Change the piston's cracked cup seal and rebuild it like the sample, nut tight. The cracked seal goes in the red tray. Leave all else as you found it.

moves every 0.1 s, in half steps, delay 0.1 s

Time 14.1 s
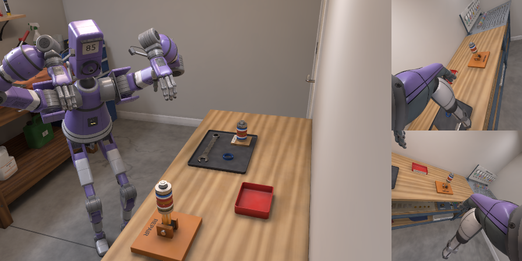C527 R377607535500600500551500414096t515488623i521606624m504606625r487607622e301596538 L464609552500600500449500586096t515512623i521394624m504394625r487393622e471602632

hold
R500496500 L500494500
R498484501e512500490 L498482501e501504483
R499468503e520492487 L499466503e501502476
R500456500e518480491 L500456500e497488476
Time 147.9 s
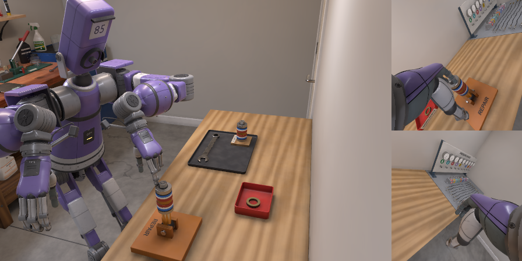C527 R412623395501600499512499401064t515507624i521586625m504586626r487587621e337597428 L461638454501600498435502576053t515500625i518409626m507456574r490460566e485598538

L521498508i494496498
L501500502500500500500
L498500501500496500500i493494498
Li492495498
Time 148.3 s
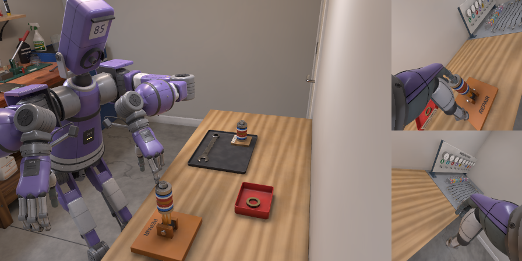C527 R413623395501600499512498401064t515507624i521586625m504586626r487587621e337597428 L461638455500600498436502577053t515500625i517409626m507456574r490460566e486599539

Li496495499
Li498495499
Li499495499
L502498499i500495499
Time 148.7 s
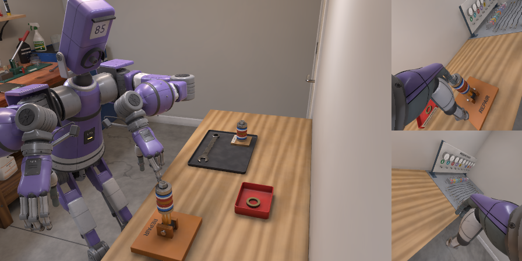C527 R413623395501600498512498401064t515507624i521586625m504586626r487587621e337597428 L462638455501600498434502575053t515500625i512408625m507456574r490460566e486599538

L506482501502498499500
L515460505i501494499
L531458504i502495500
L544474503i503501501
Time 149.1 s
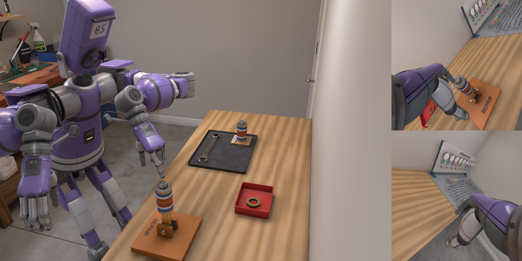C527 R413623395501600499512498401064t515507624i521586625m504586626r487587621e337597428 L464633456501600499433501574056t515500625i512403624m507456574r490460566e486597539

L536488501i502504501
L516496499i501504501
hold
hold
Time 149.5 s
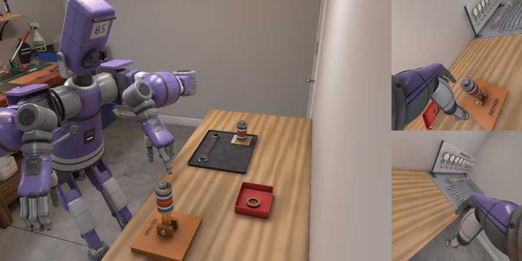C527 R413623395501600499512498401064t515507624i521586625m504586626r487587621e337597428 L470631456501600499433501575054t515500625i515406625m507456574r490460566e487595541

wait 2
Lt500501500i501499500m499500503
Lt500504500i503495500m499497518
Lt500508499i506491499m498480539
Lt500510499i507490499m499456545
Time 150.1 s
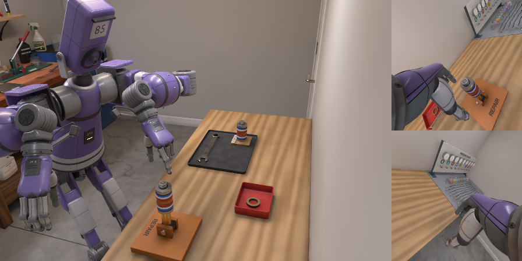C527 R413623395501600499512498401064t515507624i521586625m504586626r487587621e337597428 L470631456501600499433501574056t515502625i516404626m506456580r490460566e487595541

Lt500508499i506493499m501445530
Lm502462510
Lm501479500
hold
